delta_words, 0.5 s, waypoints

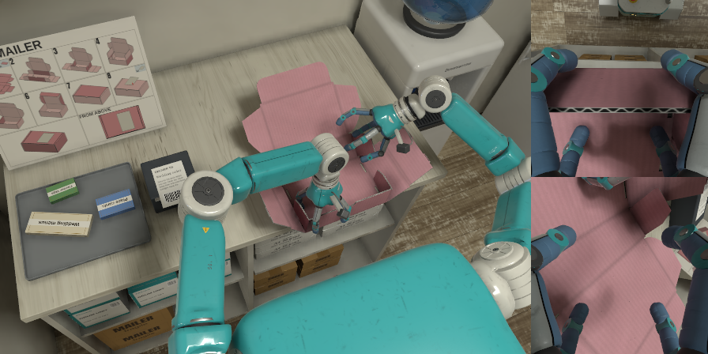R 235 912 670, -74 66 -13, -57 -53 62, 94, tips 0 -54 123, 53 0 123, 0 53 123, -54 0 123. L 165 1020 527, 7 99 -14, -38 -10 -92, 92, tips 0 52 123, 53 0 123, 0 -53 123, -53 0 122. Base. Camera 1901, 2 85 52, 100 -2 0

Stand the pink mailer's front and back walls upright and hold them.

R left 4 up 4 away 56 tipnear 6 cw 19 tipleft 24 close 1t500501500i500500500m500500500r501500500 L left 1 down 10 away 2 tipnear 1 close 1t500499499i497500501m500500500r500500502 B500500500
